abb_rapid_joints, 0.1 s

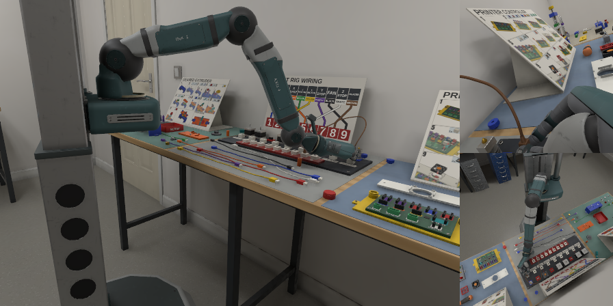R joints 23 67 89 -45 74, 743 -246 38, 86 27 -44, 30 -95 0, 0, tips 20 40 123, 16 58 126, 7 45 63. Torso joints 641. Base. Camera -56 -866 297, 45 85 -27, 89 -46 3
MoveAbsJ [22.7,66.8,89.1,-45.4,73.5], vmax, fine, tool0;
g_MoveTo 0.0;
Set_thumb [20.1,40.0,123.5];
Set_index [15.9,57.7,126.1];
Set_middle [6.6,44.6,63.2];
Set_torso [641.4];
Set_base [0.0,0.0,0.0];

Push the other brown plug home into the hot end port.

MoveAbsJ [22.5,66.7,89.0,-44.3,73.5], vmax, fine, tool0;
g_MoveTo 0.1;
Set_thumb [18.9,65.0,111.4];
Set_index [20.8,29.0,112.0];
Set_middle [6.5,44.5,63.9];
